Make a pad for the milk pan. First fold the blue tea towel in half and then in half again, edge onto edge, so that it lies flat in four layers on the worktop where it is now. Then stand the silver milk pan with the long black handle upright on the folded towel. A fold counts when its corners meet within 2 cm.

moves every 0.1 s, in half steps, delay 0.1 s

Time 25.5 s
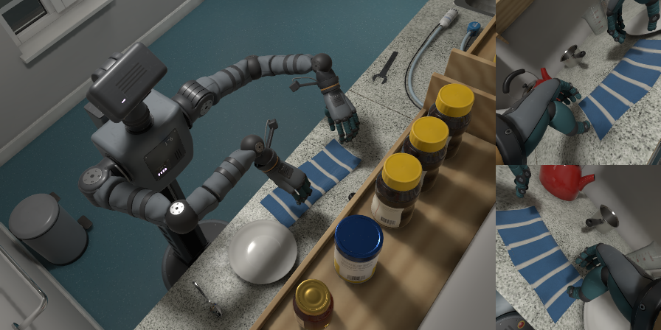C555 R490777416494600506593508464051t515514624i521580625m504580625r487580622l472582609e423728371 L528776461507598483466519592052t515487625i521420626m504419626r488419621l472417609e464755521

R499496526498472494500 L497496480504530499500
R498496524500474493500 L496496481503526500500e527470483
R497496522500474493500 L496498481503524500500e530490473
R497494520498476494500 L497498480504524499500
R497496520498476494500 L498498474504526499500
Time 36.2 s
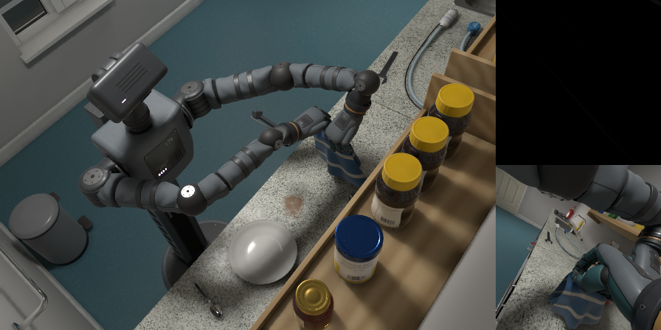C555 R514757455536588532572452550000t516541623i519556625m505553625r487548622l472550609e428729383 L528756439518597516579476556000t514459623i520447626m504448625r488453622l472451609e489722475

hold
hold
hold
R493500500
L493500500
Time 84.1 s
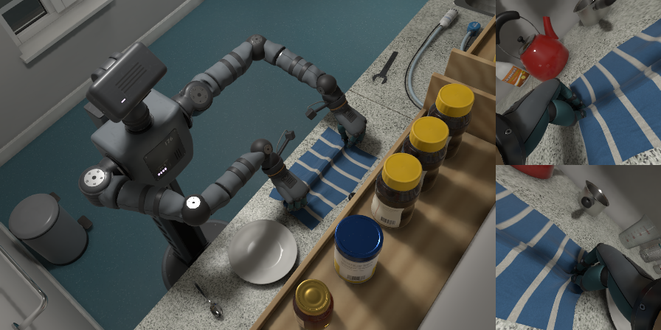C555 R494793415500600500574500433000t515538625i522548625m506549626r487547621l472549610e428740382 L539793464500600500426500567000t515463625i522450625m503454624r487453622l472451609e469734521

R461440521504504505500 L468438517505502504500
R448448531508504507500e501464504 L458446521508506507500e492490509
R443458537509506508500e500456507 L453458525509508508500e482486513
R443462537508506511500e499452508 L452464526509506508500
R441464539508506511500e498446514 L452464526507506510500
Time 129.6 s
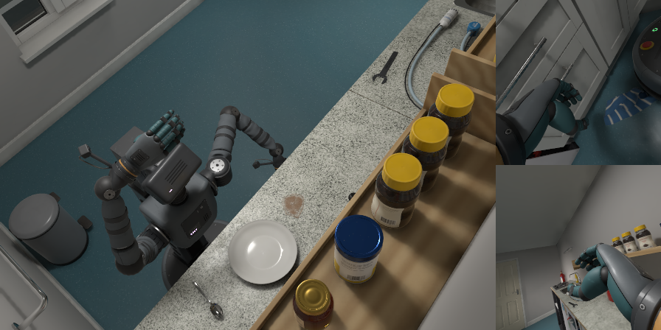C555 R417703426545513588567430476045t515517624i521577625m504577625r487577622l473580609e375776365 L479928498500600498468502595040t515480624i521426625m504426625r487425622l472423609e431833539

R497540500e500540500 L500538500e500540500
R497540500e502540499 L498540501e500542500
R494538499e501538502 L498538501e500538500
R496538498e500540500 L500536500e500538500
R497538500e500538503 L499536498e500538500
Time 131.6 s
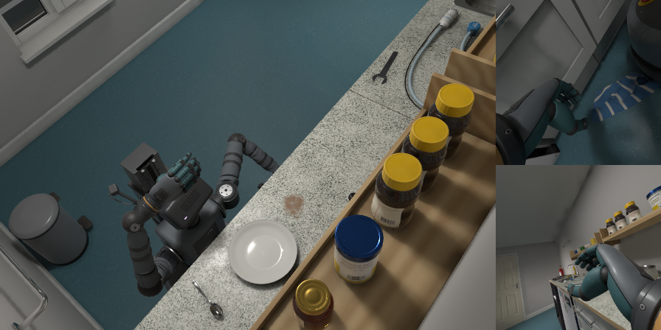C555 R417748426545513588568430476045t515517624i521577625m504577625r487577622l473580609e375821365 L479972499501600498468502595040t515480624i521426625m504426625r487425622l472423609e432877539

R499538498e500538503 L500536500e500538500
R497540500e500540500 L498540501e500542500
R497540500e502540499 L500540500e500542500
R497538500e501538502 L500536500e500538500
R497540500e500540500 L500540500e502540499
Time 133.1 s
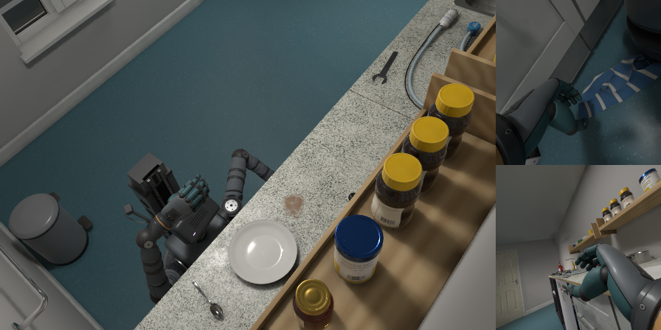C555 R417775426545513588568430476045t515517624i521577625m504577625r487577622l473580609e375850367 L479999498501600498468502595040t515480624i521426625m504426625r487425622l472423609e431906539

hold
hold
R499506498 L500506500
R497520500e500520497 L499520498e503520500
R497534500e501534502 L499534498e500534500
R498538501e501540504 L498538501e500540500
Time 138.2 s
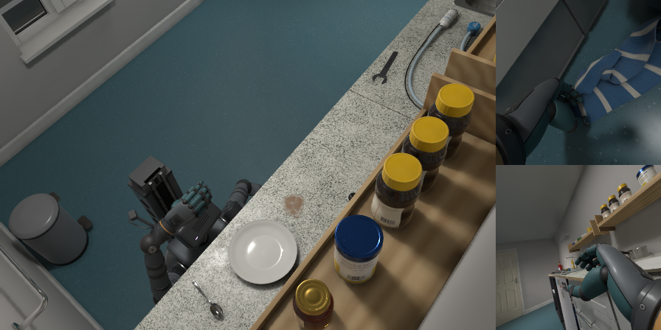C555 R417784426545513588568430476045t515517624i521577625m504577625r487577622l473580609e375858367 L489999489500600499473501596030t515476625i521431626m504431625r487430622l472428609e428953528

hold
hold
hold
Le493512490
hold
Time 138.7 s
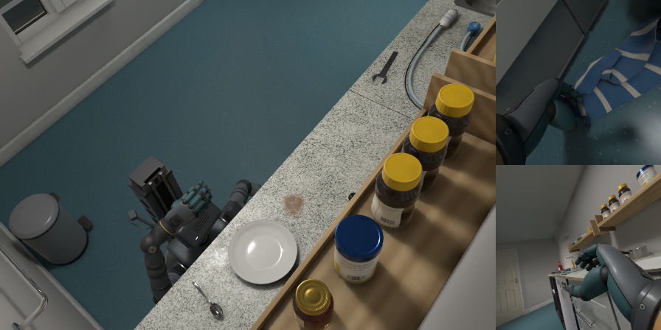C555 R417784426545513588568430476045t515517624i521577625m504577625r487577622l473580609e375858367 L489999489500600499473501596030t515476625i521431626m504431625r487430622l472428609e428954528

hold
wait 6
Lt500499500i500501500m500501500r500501500l500502500
L500502500
hold
hold
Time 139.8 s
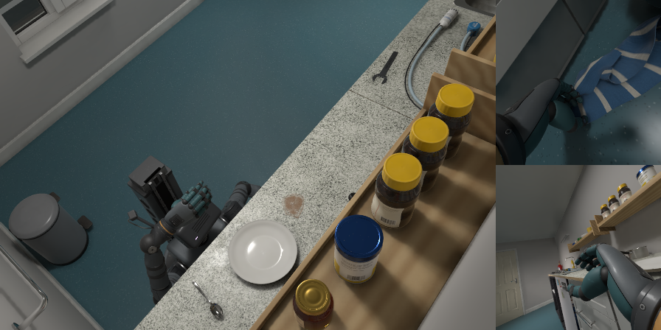C555 R417784426545513588568430476045t515517624i521577625m504577625r487577622l473580609e375858366 L489999489500600499473501596028t515475625i521432626m504432625r487431622l472429609e427955526

L500502500
hold
Lt500494500i500506500m500505500r500506500l500505500
L498502501
Lt500494500i500507500m500505500r500506500l500506500
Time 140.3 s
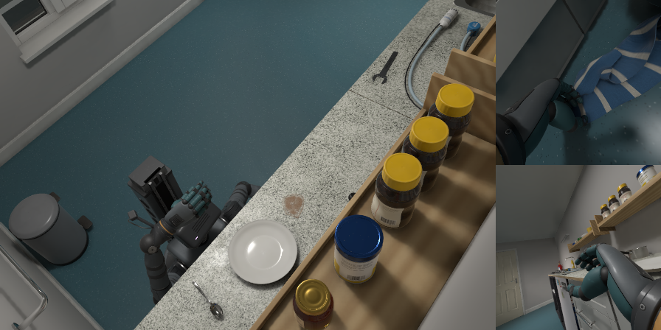C555 R417784426545513588568430476045t515517624i521577625m504577625r487577622l473580609e375858366 L489999489500600499473501596026t515474625i521433626m504433625r487432622l472430610e427955526

Lt500494500i500507500m500505500r500506500l501506500
L500500500t500495499i500506499m500505500r500506500l501506500
Lt500494499i500507499m500505500r500506500l500506500
Lt500495500i500506500m500505500r500506500l500506500
Lm500505500r500506500l500506500
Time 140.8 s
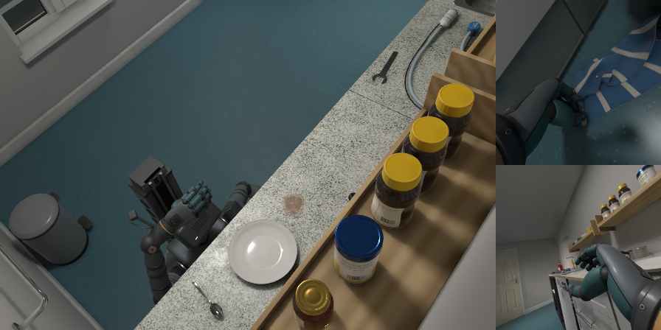C555 R417784426545513588568430476045t515517624i521577625m504577625r487577622l473580609e375858366 L489999489500600499473501596007t515464624i521444625m504441625r487442622l473440610e427956526

Lt500497500i500505500m500505500r500506499l500506500
L500500500t500495500i500506499m500505500r500507499l500506500
Lt499495500m500505500l500505499
Lt500494500m500505500
L500500500t500493499i500504499m500505500
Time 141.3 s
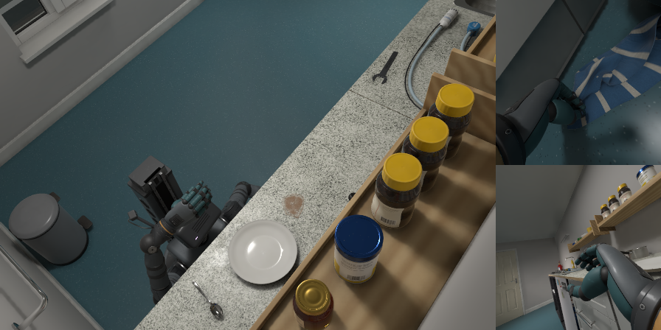C555 R417784426545513588568430476045t515517624i521577625m504577625r487577622l473580609e375858366 L489999489500600499473501596000t515460625i521450626m504449625r487451621l472449610e427956526

Lt501492497i499505498m500501499
Lt502477491i498514495m500505497
Lt504464482i497520491m501508495e496508495
Lt506460478i498522489m501510495
hold
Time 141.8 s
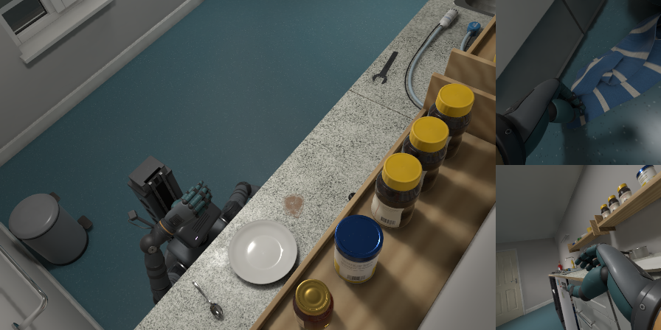C555 R417784426545513588568430476045t515517624i521577625m504577625r487577622l473580609e375858367 L489999489500600499473501596000t514456625i521450625m504452625r487452621l472451609e427956526

Li497522489
Lt507465480
hold
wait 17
Lt507468482i497520490m503509494l500500501
Lt505484492i499508496m501501498r500493501l498493501
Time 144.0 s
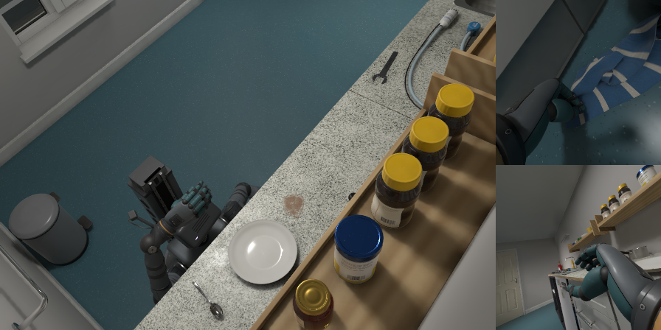C555 R417784426545513588568430476045t515517624i521577625m504577625r487577622l473580609e375858367 L489999489500600499473501596000t512452623i521452625m503451625r487452621l472451609e427957526

Lt503509499i500490500m500492499r500486501l499484501
Lt501520501i500481501m499485500r500480501l500481500
Lt501522502i499483500m500487500l501487500
Lt500518502i499487500m500487501r501491499l501492499
Lr501496499l501495499
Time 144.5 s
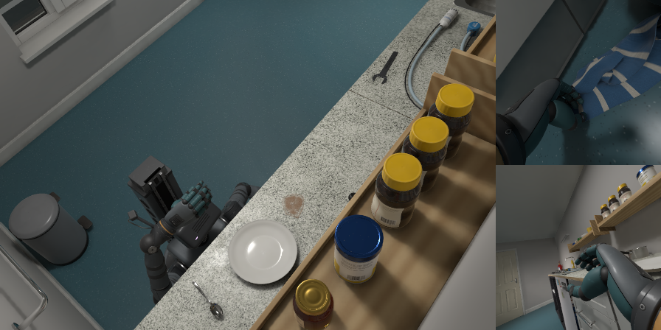C555 R417784426545513588568430476045t515517624i521577625m504577625r487577622l473580609e375858367 L489999489500600499473501596021t515471624i522433626m504436625r487433622l472432610e427957526

Lm500495500
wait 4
L500500500
L500502500
L500504500
hold
L500504500
hold
hold
hold
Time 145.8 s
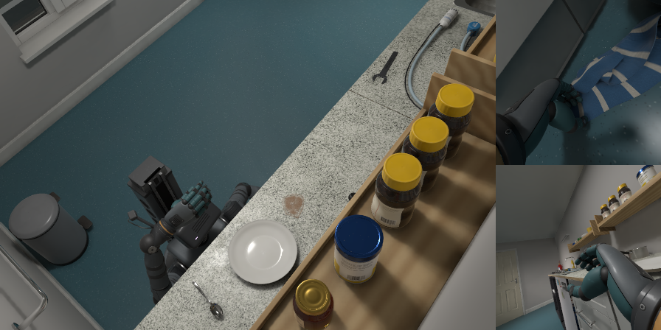C555 R417784426545513588568430476045t515517624i521577625m504577625r487577622l473580609e375858367 L489999489500600499473501596031t515476625i521430625m504430625r488430621l472428609e427957526

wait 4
Li500501500m500501500l500501500
L498506501t500500499
Lt500495500i500504500m500504500r500503500l500504500
L498504501i500505500m500505500r500504500l500505500
Lt500496500i500505500m500505500r500504500l500505500
Lt500494500i500506500m500505500r500504500l500505500
Lt500494500i500506500m500505500r500504500l500505500
Lt500498500i500506500m500505500r500504500l500504500
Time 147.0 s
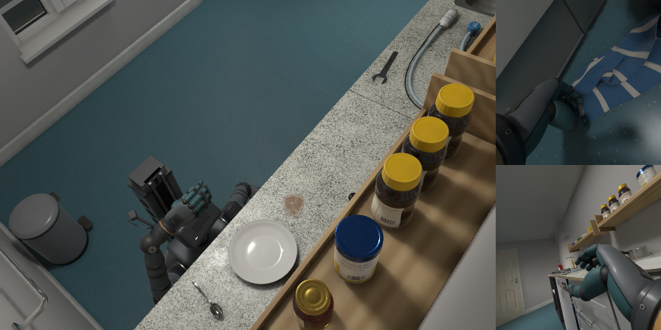C555 R417784426545513588568430476045t515517624i521577625m504577625r487577622l473580609e375858367 L489999490500600499473501596023t515475625i521436626m504437625r488435621l472435609e427957526

Li500507499m500505500r500504500l500504500
L499504498t500499499i500507499m500505500r500504500l500504500
Li500507500m500505500r500504500l500504500
Li500505500m500505500r500504500l500505500
Li500505500m500506500r500504500l500505500
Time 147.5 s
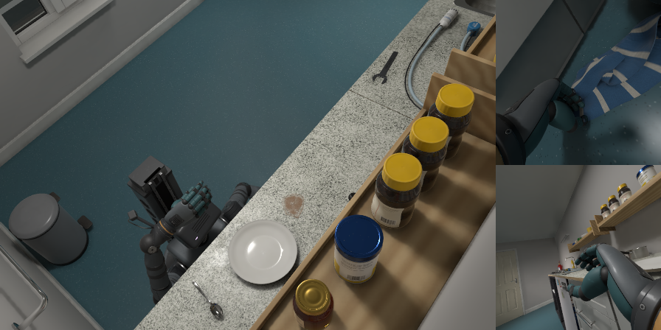C555 R417784426545513588568430476045t515517624i521577625m504577625r487577622l473580609e375858367 L489999489501600499473501596015t515474625i521445626m504444626r488442621l472441609e427957526

L498506501i500506499m500506500r500505500l501505500
Li500506499m500506500r500505500l501505500
Lt501488498i499505498m500503499r500507500l500506500
Lt502474492i499511495m500506496r500507500
L497508502t504463484i498517491m501509494
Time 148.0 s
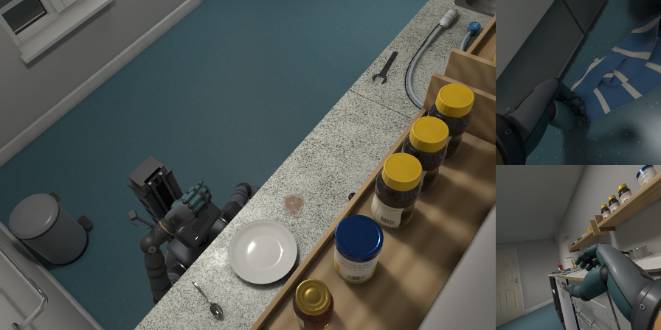C555 R417784426545513588568430476045t515517624i521577625m504577625r487577622l473580609e375858367 L490999489501600498474502596002t516468624i521454624m504450625r488450622l472450609e427957525

Lt504468484i498516491m501509495
Lt505472486i497516492
L498504501500500500500m500507497
L500500500i497518491m500508497
Lt506472486i497518490m501509496
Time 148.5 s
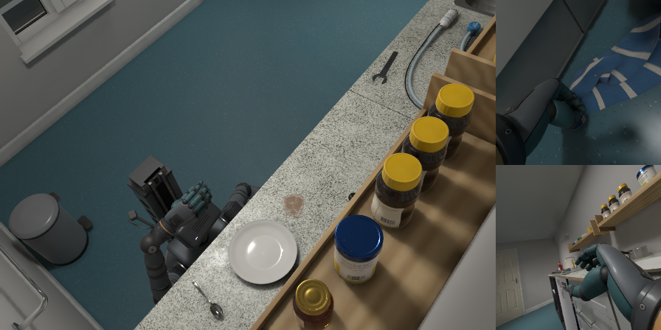C555 R417784426545513588568430476045t515517624i521577625m504577625r487577622l473580609e375858367 L489999489501600499473502596000t513458621i521454624m504454623r488453622l472451609e427957525

Lt506472486
Lt506471485m502508496
hold
hold
Lt506472485
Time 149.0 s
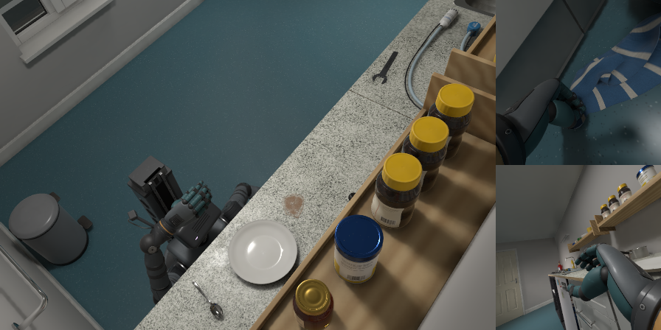C555 R417784426545513588568430476045t515517624i521577625m504577625r487577622l473580609e375858367 L490999489501600499473502596000t514457621i521454624m505454624r488454622l472451609e427957525

Lm500509495
hold
L498492501
L498478504
L499468506
L496466505e498468521
L496468505e501466522
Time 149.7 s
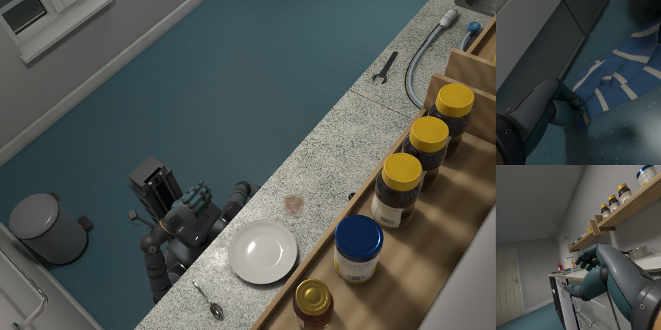C555 R417784426545513588568430476045t515517624i521577625m504577625r487577622l473580609e375858367 L489999490500600499473501596000t514457621i522453624m505454625r488454622l472451609e426955527

L498472504i497516491m500506495r500496500l500496500
L500482503t504481490i498511494m499503497
L500492503t502489495i499506497m499500499
Lt501499498i500502499m499499500
Lt500507501i500499500m500497501
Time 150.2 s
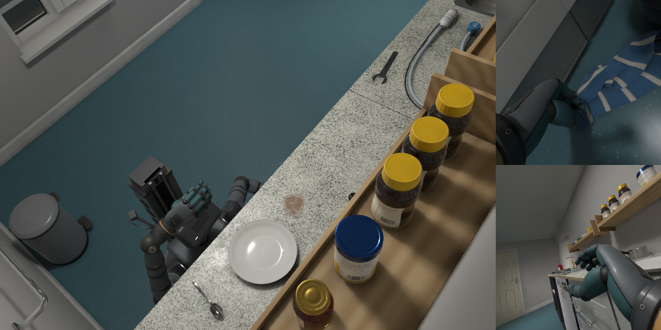C555 R417784426545513588568430476045t515517624i521577625m504577625r487577622l473580609e375858366 L489999491500600499473501596000t514456621i522451625m504452624r488450621l472448609e426950530

Li501499501m499498501
L496508495t500505501i501498501m499497501r499498500l500499500e500496503
L490520490t501504502i500495501m500495501r499495500l500496500e504492505
L487528490t500504502i500490502m500492501r500493500l500493500e501498502
L491530494t500503502i500490501m501493500r500493500l500493500e493520488
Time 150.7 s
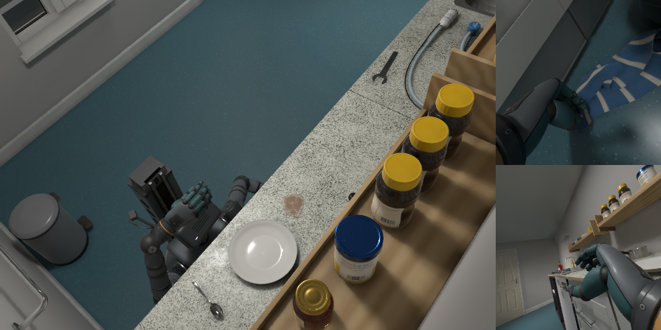C555 R417784426545513588568430476045t515517624i521577625m504577625r487577622l473580609e375858367 L488999490500600499473501596000t514463622i523449626m503448626r487448621l472446609e426949531

L496528498t500501501i499495500e489536478
L499524498t501500500i499500498r500498500e489534478
L500514497t501505500i499496499m500494500r500494500l501494500e494522485
L501504494t501510500i499490499m500489499r500490500l501490500e497510492
L501500494t501515501i499485500m500487500r500485500l500487501e499506496
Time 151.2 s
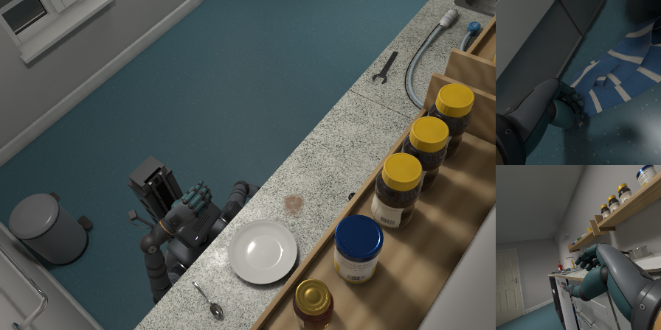C555 R417784426545513588568430476045t515517624i521577625m504577625r487577622l473580609e375858367 L487999489500600499473502596011t514466624i522440626m504440626r487440621l472438609e425955527

L501498494t500513501i499486500m500487500r500486500l500487500e499506496
L502498493t500509500l500491500e499506496
L502498493e499506496
L501500494i500499500l500498500e499506496
L501500494e499506496
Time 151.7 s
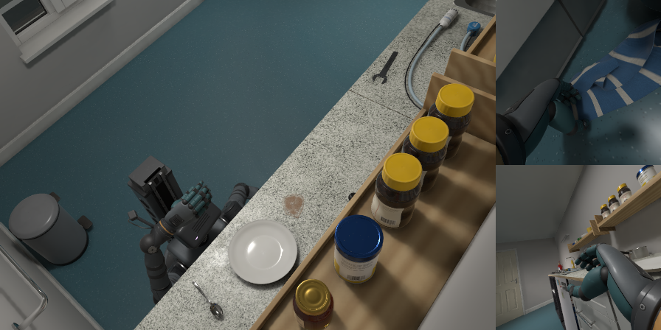C555 R417784426545513588568430476045t515517624i521577625m504577625r487577622l473580609e375858367 L487999487500600499473501596044t515483624i521423626m504424625r487423621l473422609e424957525

L502498493e499506496
L502498493e501506494
L502498493e501504494
L501500494e499504496
L500500497
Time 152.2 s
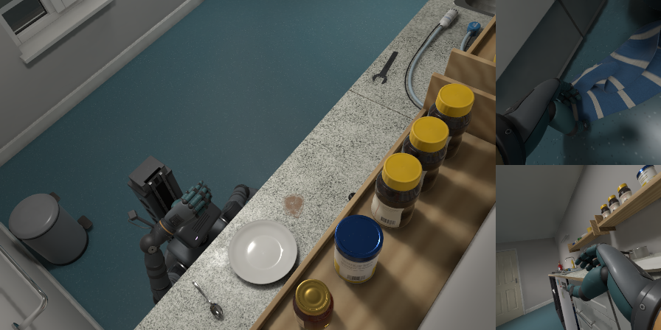C555 R417784426545513588568430476045t515517624i521577625m504577625r487577622l473580609e375858367 L488999485500600499473501596045t515483624i521423626m504424625r487422621l472421609e424959524

hold
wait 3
Li500501500r500501500
L500502497
L501502494
L502502496t500499500
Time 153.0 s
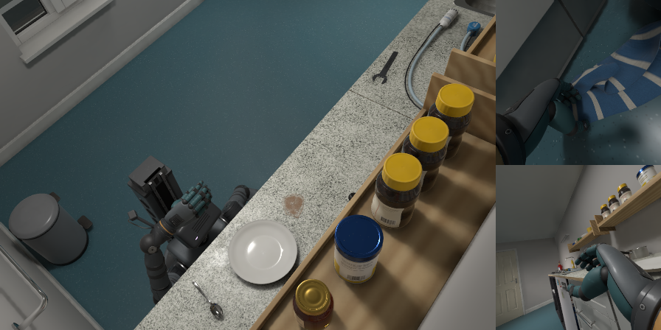C555 R417784426545513588568430476045t515517624i521577625m504577625r487577622l473580609e375858367 L488999485500600499473501596045t515484624i521424626m504424625r487423621l472421609e425959524

hold
L500502500
Lm501499500
hold
Lt500496500i500504500m500504500r500504500l500503500
L500504500t500495500i500505500r500505500l500504500
Li500505500m500505500r500505500l500504500
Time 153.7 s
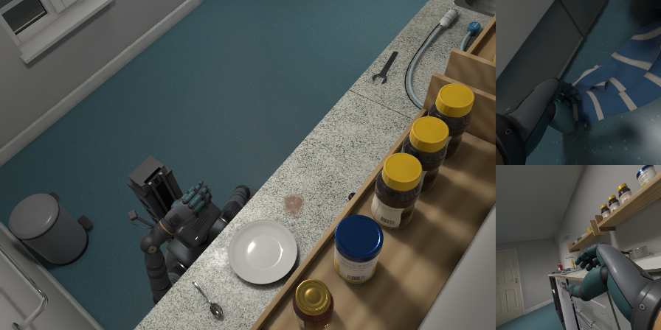C555 R417784426545513588568430476045t515517624i521577625m504577625r487577622l473580609e375858367 L488999484500600499473501596044t515484624i521425626m504424625r487424621l472421609e425959523

Lt500495500i500506500m500505500r500505500l500504500
L498504501t500495500i500506500m500505500r500505500l500505500
Lt500495500i500507500m500505500r500505500
Lt500495500i500508499m500505500r500505500l500505500
Lt500495500i500508499m500505500r500505500l500505500
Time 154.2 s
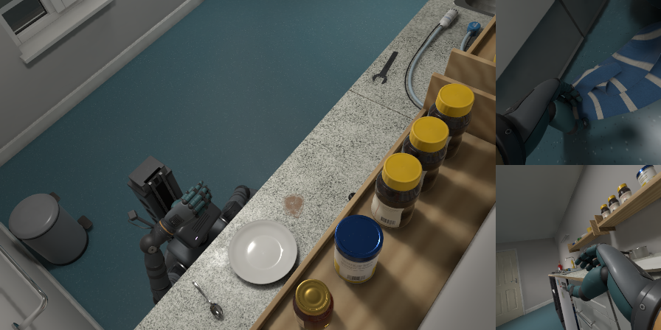C555 R417784426545513588568430476045t515517624i521577625m504577625r487577622l473580609e375858367 L488999484501600498473502596034t515479625i521429626m504432625r487432621l472429609e425959523

Lt500494500i500509499m500505500r500505500l500505500
Lt500494500m500505500r500505500l500505500
Lt500493500i500505500m500505500r500505500l500506500
Lt500492499i500505500m500505500r500505500l500506500
Lt500491499i500505500m500505500r500505500l500506500
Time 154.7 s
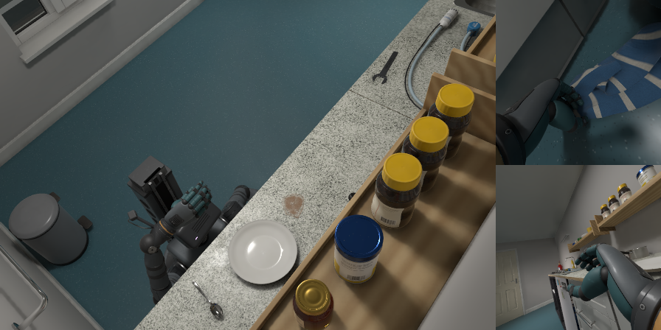C555 R417784426545513588568430476045t515517624i521577625m504577625r487577622l473580609e375858367 L488999485501600499473501596021t515476625i521439625m504440625r487440622l472436609e425959524

Lt500491499i500505500m500505500r500505500l500506500
L499504498t500491499i500505500m500506500r500505500l500506500
Lt500491499i500506500m500506500r500505500l501506500
Lt500491499i500506499m500506499r500505500l501506500
Lt500493500i500506499m500506500r500505500l500505500
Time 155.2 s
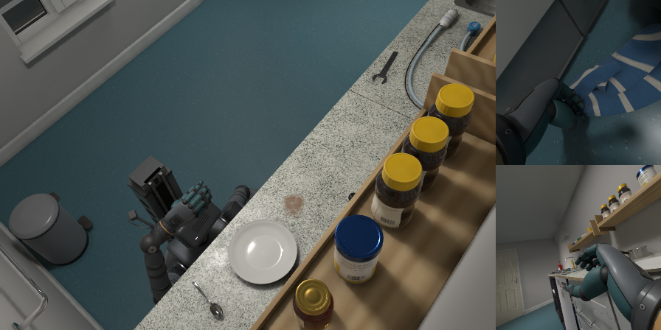C555 R417784426545513588568430476045t515517624i521577625m504577625r487577622l473580609e375858367 L488999484501600499473501596007t515468625i521447626m504447626r487448622l472446610e425959523

Lt500493500i500505499r500504500
Lt501487496i499507498m500504498
Lt503471489i498515494m501509495
Lt505459479i497521489m502514492
Lt504460479i497522489
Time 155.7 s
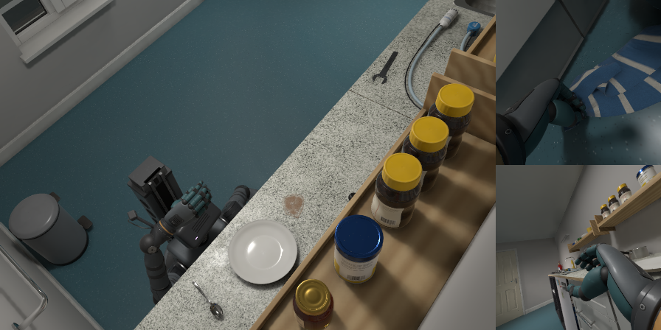C555 R417784426545513588568430476045t515517624i521577625m504577625r487577622l473580609e375858367 L488999484501600498473502596000t516464625i521451625m504450626r487453622l472451610e425959523

hold
Lm503513493
hold
hold
Le496512491
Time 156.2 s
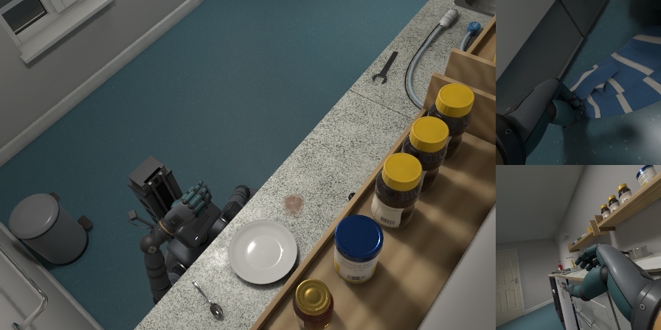C555 R417784426545513588568430476045t515517624i521577625m504577625r487577622l473580609e375858367 L488999484501600499473502596000t515460624i521454624m504451626r487453622l472451610e425959524

hold
hold
hold
hold
L498488501e501486512
L497478502e502472523
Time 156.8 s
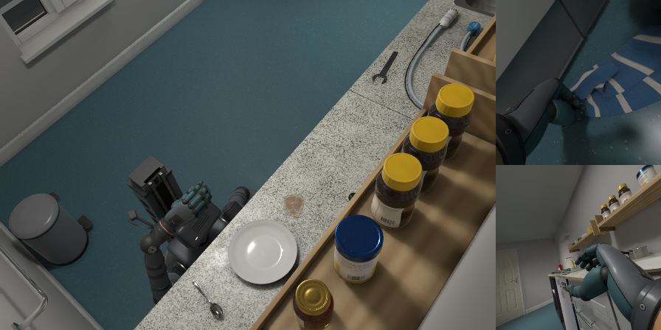C555 R417784426545513588568430476045t515517624i521577625m504577625r487577622l473580609e375858367 L488999484501600499473502596000t515460624i522454624m504451626r487453622l472451610e424961523

L496470508e500466527
L494468515e499462528
L490468520e496458528
L489470523e496458525
L489474523e497460522
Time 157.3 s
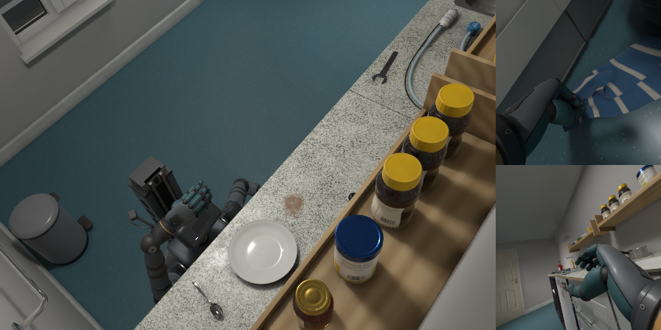C555 R417784426545513588568430476045t515517624i521577625m504577625r487577622l473580609e375859367 L486999488501600499473501596000t515459624i522454624m504451626r487453622l472451610e424951530

L492478519e496464518
L496486511e500478510
hold
hold
hold
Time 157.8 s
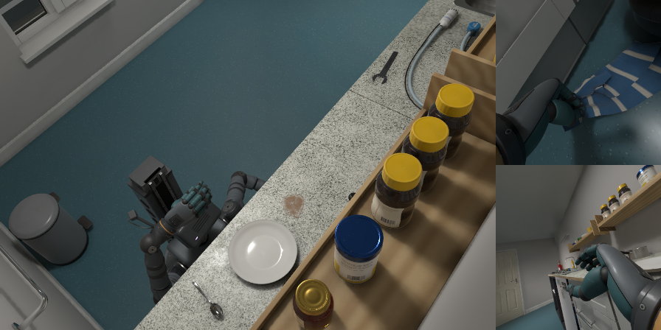C555 R417784426545513588568430476045t515517624i521577625m504577625r487577622l473580609e375858367 L485999491501600499473502596000t515459624i522454624m504451626r487453622l472451610e424943534

hold
hold
L492482513e492480509
L485464526e488458517
L481452532e483442520
L481442532e482436519
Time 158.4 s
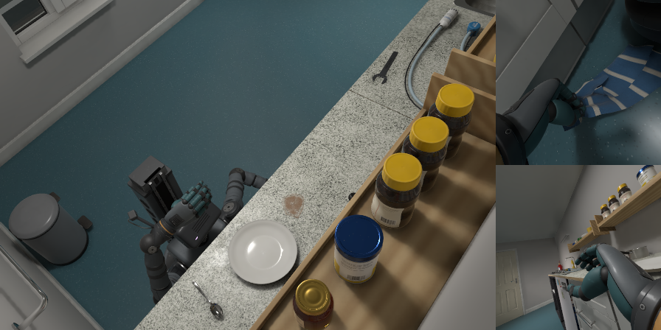C555 R417784426545513588568430476045t515517624i521577625m504577625r487577622l473580609e375858367 L483999495501600499473501596000t515459624i522454624m504451626r487453622l472451610e422939536

L481436529e482430516
L482436523e483436510
L486444518e481456504
L488456514e483476500
L493476508e490488500
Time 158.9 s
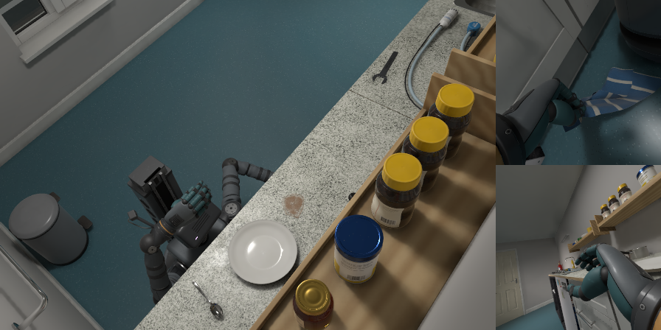C555 R417784426545513588568430476045t515517624i521577625m504577625r487577622l473580609e375858367 L478994502501600499473501596000t515459624i522454624m504451626r487453622l472451610e417922539

hold
L500498500
hold
hold
R497496500 L500498500
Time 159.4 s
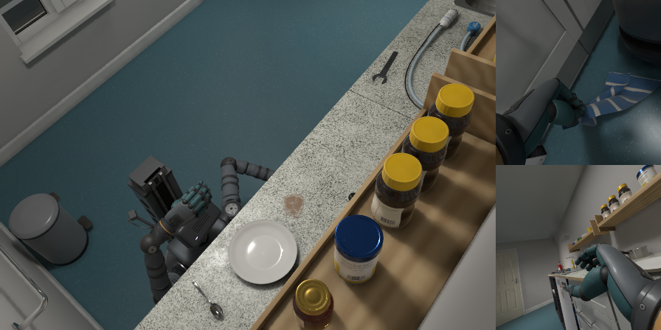C555 R417784426545513588568430476045t515517624i521577625m504577625r487577622l473580609e375858367 L478992503500600499473501596000t515459624i522454624m504451626r487453622l472451610e415921539

R497492500e500492500 L500492500e500492500
R497486500e500484497 L500484500e500484500
R499478498e500478497 L500478500e500478500
R499472498e502472499 L500472500e500472500
R497468500e500466500 L500466500e500466500
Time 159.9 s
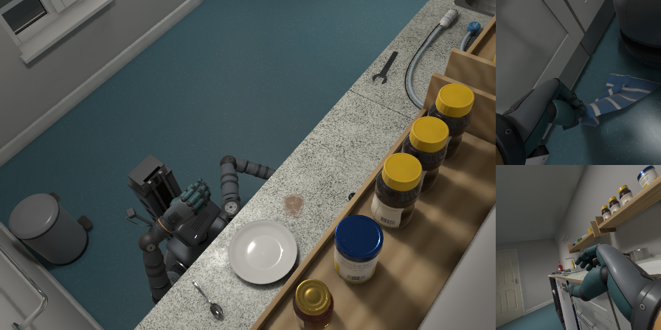C555 R417779426545513588568430476045t515517624i521577625m504577625r487577622l473580609e375855367 L478988503500600499473501596000t515459624i522454624m504451626r487453622l472451610e415917539

R497462500e500462503 L500460500e500462500
R497454500e500458507 L499454498e498460501
R497450500e501454512 L499450498e497456500
R497454500e500456507 L500454500e498458501
R497462500e500460500 L500460500e500462500
